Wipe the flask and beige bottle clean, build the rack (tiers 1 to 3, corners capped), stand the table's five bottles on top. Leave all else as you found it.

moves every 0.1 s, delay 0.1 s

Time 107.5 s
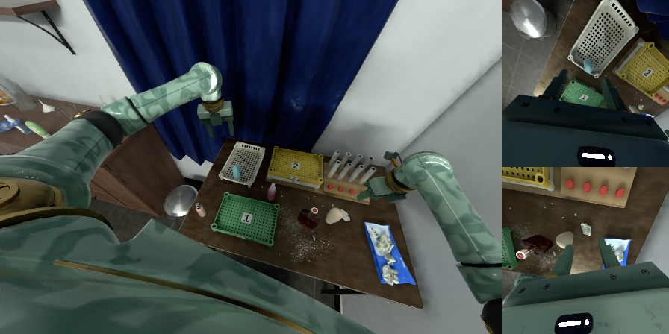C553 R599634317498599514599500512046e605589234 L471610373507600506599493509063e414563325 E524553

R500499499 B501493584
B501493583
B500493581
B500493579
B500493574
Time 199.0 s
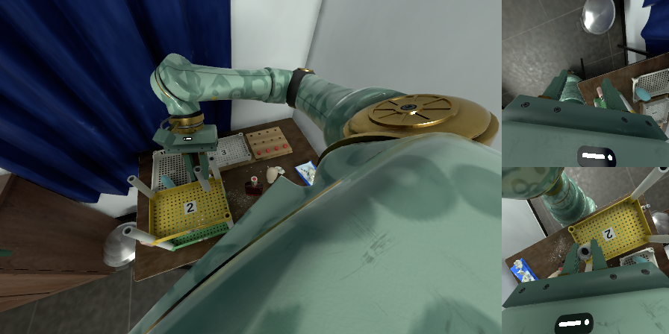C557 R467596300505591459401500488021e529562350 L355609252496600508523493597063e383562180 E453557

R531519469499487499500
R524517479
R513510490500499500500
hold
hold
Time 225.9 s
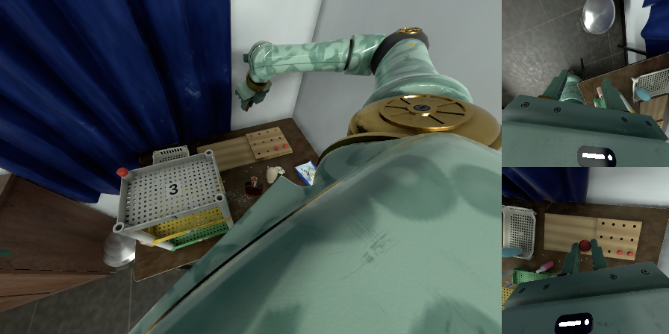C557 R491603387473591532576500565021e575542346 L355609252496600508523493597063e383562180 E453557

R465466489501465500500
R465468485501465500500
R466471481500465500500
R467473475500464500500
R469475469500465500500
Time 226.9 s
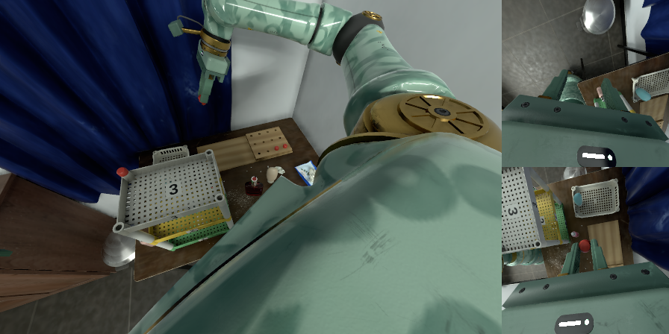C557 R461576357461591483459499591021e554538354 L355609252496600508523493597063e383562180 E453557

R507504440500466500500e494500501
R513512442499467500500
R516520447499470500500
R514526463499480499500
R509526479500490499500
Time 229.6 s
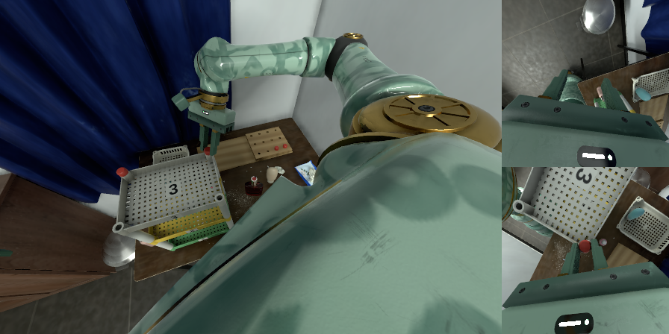C557 R467595324478590463413499549035e551546354 L355609252496600508523493597063e383562180 E453557

hold
hold
R500499500
hold
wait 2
R499484503500504500500
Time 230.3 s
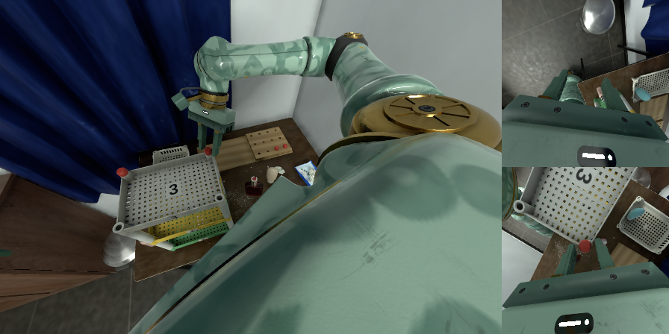C557 R467594324479590463413499549035e551546354 L355609252496600508523493597063e383562180 E453557

R498470508500509500500
R495466519501517500500
R493471531500525500503
R494480542500531500500
R498490548500533500500
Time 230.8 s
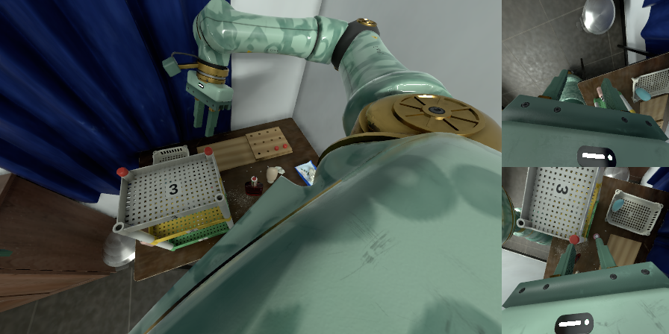C557 R465581334469591471431499573038e554540354 L355609252496600508523493597063e383562180 E453557

R503499549500534500500
R508505547500534500500
R513510543500534500500
R517514540501535500500
R520517536501535500500
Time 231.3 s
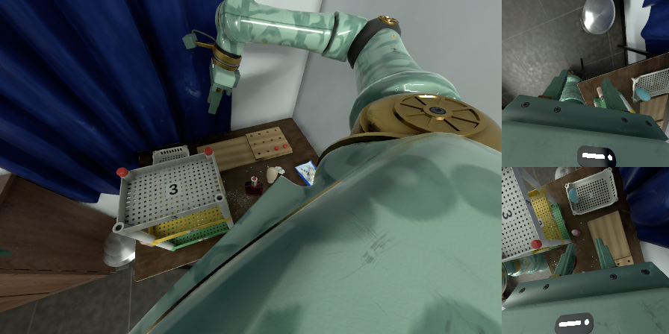C557 R468582359458591494487500599038e562539352 L355609252496600508523493597063e383562180 E453557

R522519532501534500500
R523521529500534500500
R525522526500534500500
R526522523500534500500
R528524521500535500500
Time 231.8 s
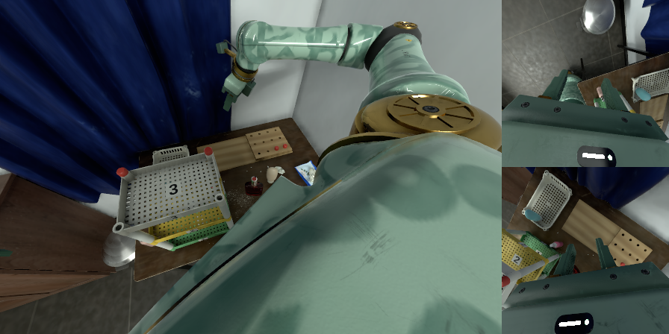C557 R480593375463591520548500588038e571540348 L355609252496600508523493597063e383562180 E453557

R529525519501535500500
R529525517501534500500
R530526515500534500500
R531527514500535500500
R531527511500535500500e498502501
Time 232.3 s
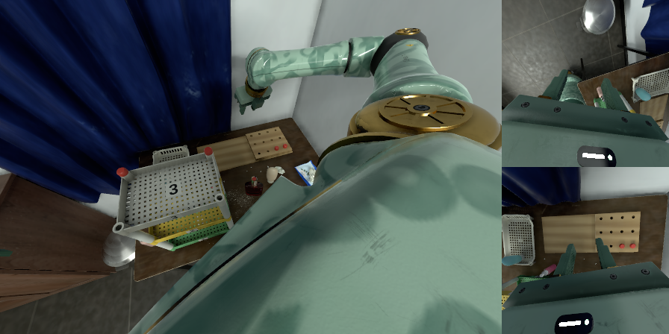C557 R496607385482591539591500542038e575542346 L355609252496600508523493597063e383562180 E453557

R530527509500535500500
R531529508500534500500
R531532506500534500500
R531532505500534500500
R531533503500534500500
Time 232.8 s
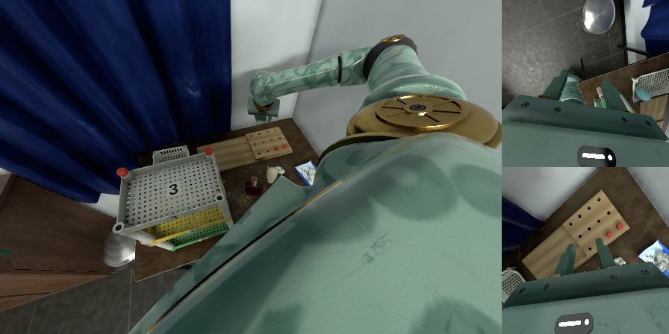C557 R512623389509591542598500480038e572545347 L355609252496600508523493597063e383562180 E453557

R530537501500534500500
R529539501500534500500
R527543500500534500500
R524547498500533500500
R517544498500525500500e479519502
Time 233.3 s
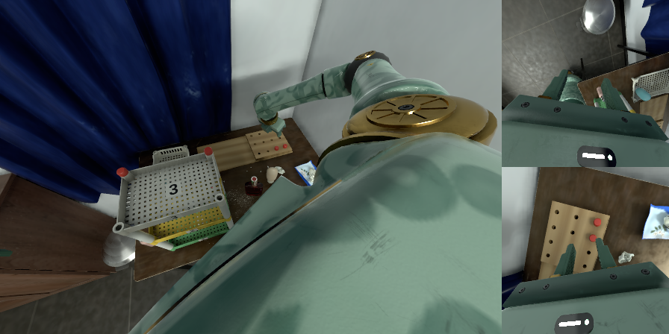C557 R528645390532591528567499426038e566553349 L355609252496600508523493597063e383562180 E453557

R510537498500515500500
R504521499501506501500
R501507499
R501500500500500500500
hold
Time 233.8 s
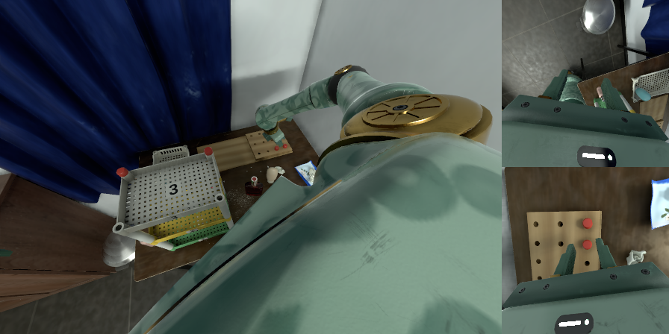C557 R531658390536591522552500415038e558560349 L355609252496600508523493597063e383562180 E453557

hold
R500514500
R500527499
R500529499
R500521499
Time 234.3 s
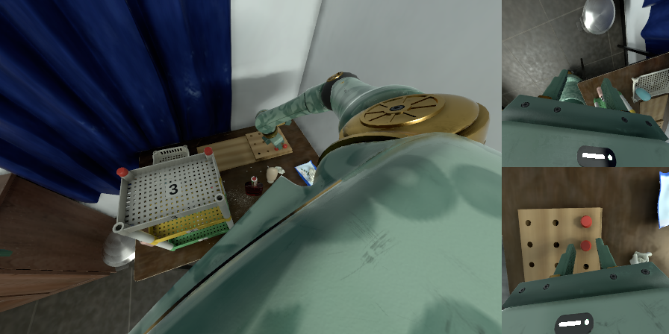C557 R531665390537591521552499414038e555564348 L355609252496600508523493597063e383562180 E453557

R500511499
hold
hold
R500500500500500500462
hold
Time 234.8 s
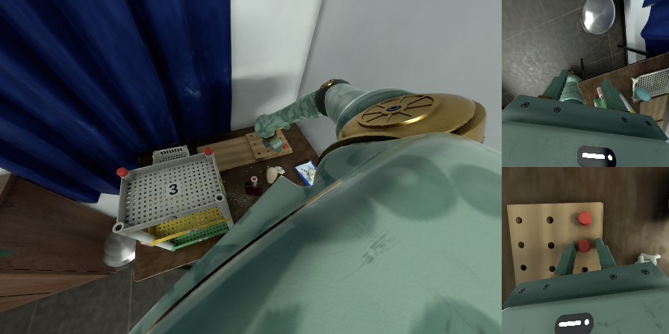C557 R531669389537591522552500414038e553567347 L355609252496600508523493597063e383562180 E453557

hold
hold
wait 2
R500481500500498500500
R499462500500494500500
R496446500500486501500
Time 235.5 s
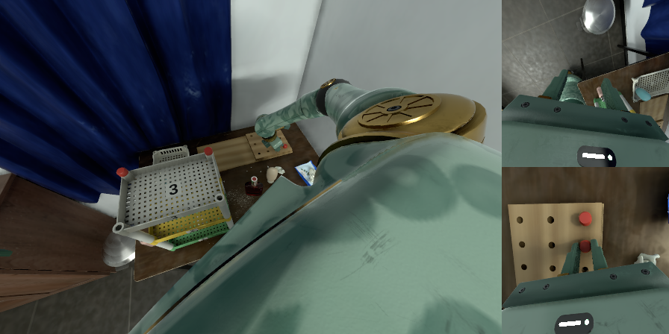C557 R531667389536590522553500415021e554566348 L355609252496600508523493597063e383562179 E453557

R492438500500478500500
R485435499500473500500
R478437497500471500500
R471438494500469500500
R465441491500467499500
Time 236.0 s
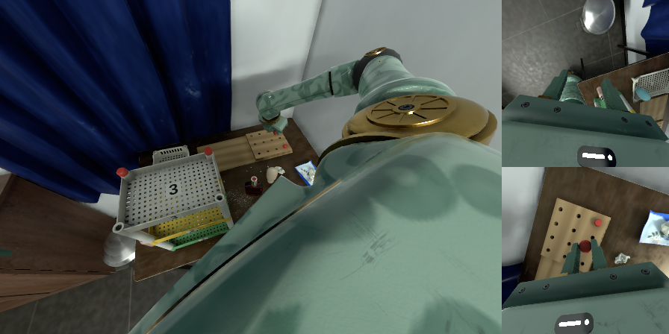C557 R525636389524591534581500442021e571549347 L355609252496600508523493597063e383562180 E453557

R459446486500465499500
R455452483500465500500
R451457479500465500500e495490504
R450463475500465500500
R450468471500465500500
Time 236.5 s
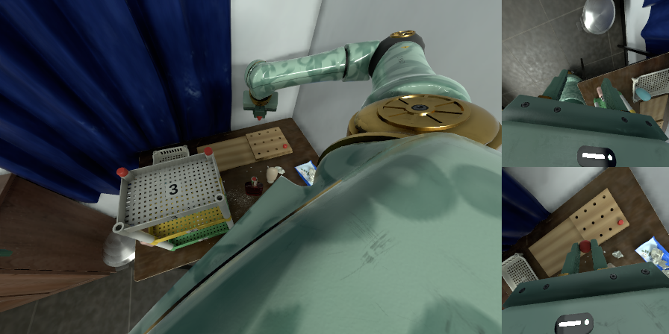C557 R503609381500591542600500500021e573542347 L355609252496600508523493597063e383562180 E453557

R449472467500464500500
R450476465500465501500
R451479462500465501500
R454483460500465500500
R455484456500465500500e471497509
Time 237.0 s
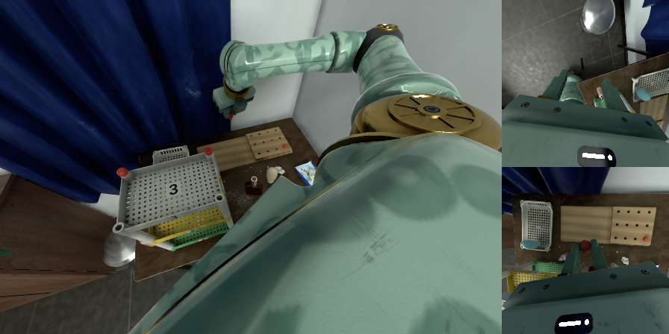C557 R477595364475591534580500560021e563542351 L355609252496600508523493597063e383562180 E453557

R457486454499466501500
R457488451499465500500
R459490449500465500500
R461491446500465501500
R463493443500465501500
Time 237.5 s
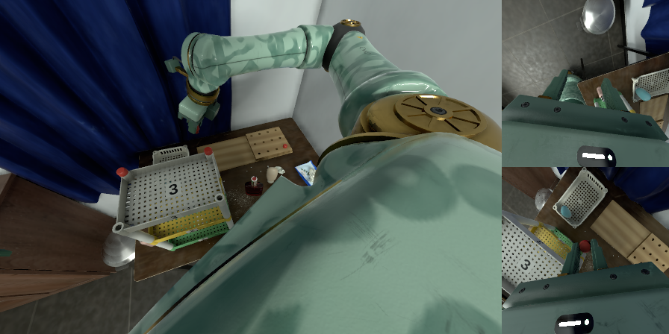C557 R454588339460591512528499596021e545541355 L355609252496600508523493597063e383562180 E453557

R465494441500466500500
R467495438500466500500
R470496438499468501500
R473498438499470501500
R476499436500470500500
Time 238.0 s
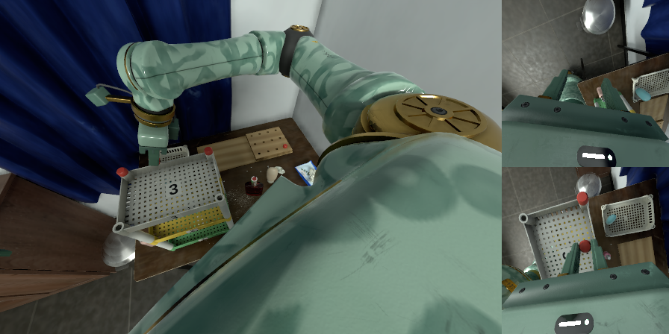C557 R436585307460591486466500594021e519543353 L355609252496600508523493597063e383562180 E453557

R480501438500474500500
R483503441500477501500
R488506453499485501500
R493507468
R497506483500499500500
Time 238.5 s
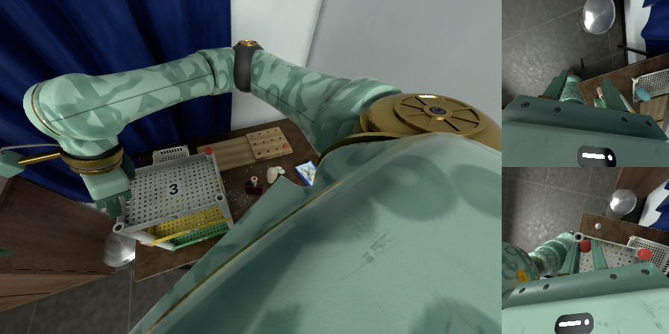C557 R426586276470591470429500570021e495546342 L355609252496600508523493597063e384562180 E453557

hold
hold
hold
hold
R501503499
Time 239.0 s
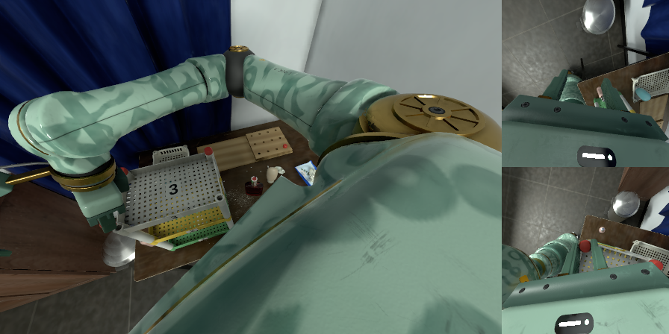C557 R425588272470591470428500570021e492547339 L355609252496600508523493597063e383562180 E453557

R501508498
R500511498
R500511499
R501511500
R501512500
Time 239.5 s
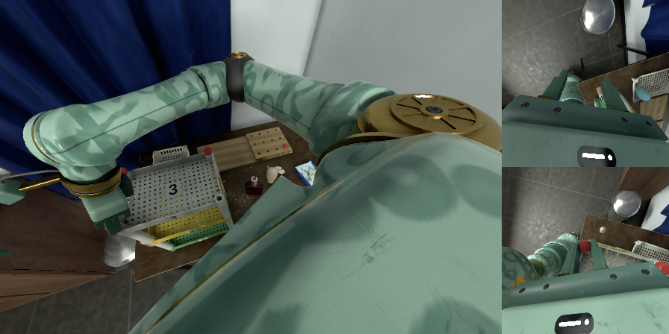C557 R425592271470591470428500570021e492549339 L355609252496600508523493597063e383562180 E453557

R500507500
hold
hold
R499509499
R499513498
R499514499
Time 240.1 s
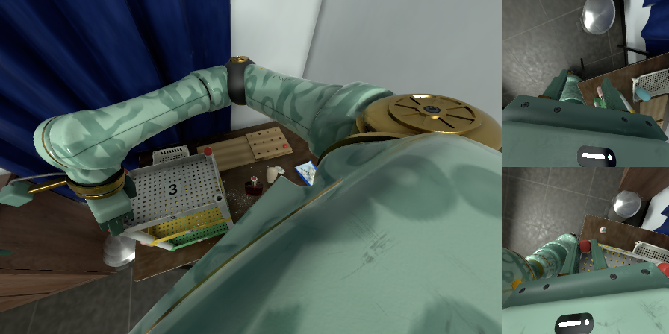C557 R424594271469590470428499570021e492551339 L355609252496600508523493597063e383562180 E453557

hold
R500507501
R502501501501500498514
R501500501
hold
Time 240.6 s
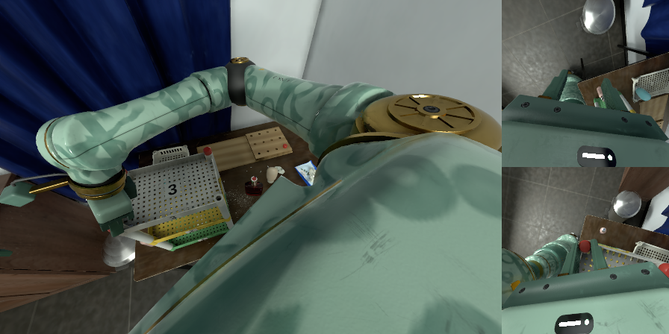C557 R425594271470590469428500570030e493552339 L355609252496600508523493597063e383562180 E453557

hold
hold
hold
R501484503500504500500
R501470508500508500500e502480505
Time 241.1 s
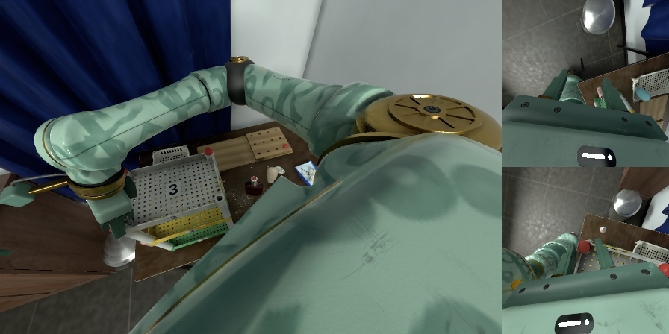C557 R425594271470591470429500570035e493551339 L355609252496600508523493597063e383562180 E453557

R503467521500513500500e510476511
R506473536500518500503e521479517
R512482551500523500500
R517491561500527500500
R522499565500530500500
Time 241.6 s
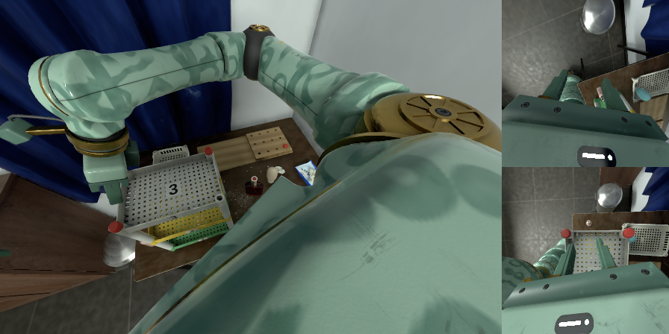C557 R428580289462590481455500589038e501541346 L355609252496600508523493597063e383562180 E453557

R526504564501532500500
R530509562501533500500
R532512560500534499500
R535515559500535499500
R537517556500535500500
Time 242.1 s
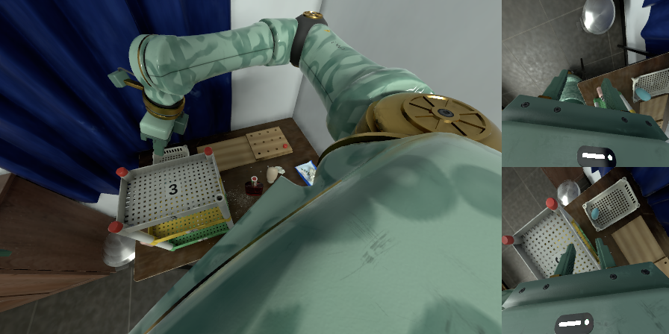C557 R443584323458590506513500599038e527538355 L355609252496600508523493597063e383562180 E453557

R540518552501535500500
R541519549501535499500
R542520546500535499500
R544522545500535499500
R546523543500535500500
